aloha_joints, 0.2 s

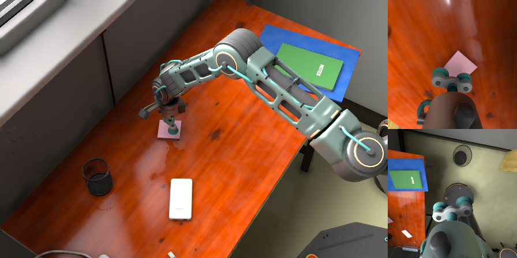R joints 158 27 40 109 62 -51 4, 459 -239 414, 0 1 -100, -42 -91 -1, 40. L joints 113 31 -21 75 -10 -35 65, 521 584 57, 0 0 -100, 100 10 0, 40. Torso joints 669. Camera -454 756 1414, 56 -14 -81, -26 -96 -1
[1.976, 0.537, -0.364, 1.303, -0.172, -0.615, 1.141, 1.00, 2.757, 0.468, 0.705, 1.911, 1.085, -0.885, 0.068, 1.00, 0.669]

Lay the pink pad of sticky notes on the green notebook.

[1.964, 0.540, -0.359, 1.298, -0.172, -0.609, 1.140, 1.00, 2.757, 0.468, 0.705, 1.910, 1.085, -0.885, 0.067, 1.00, 0.669]
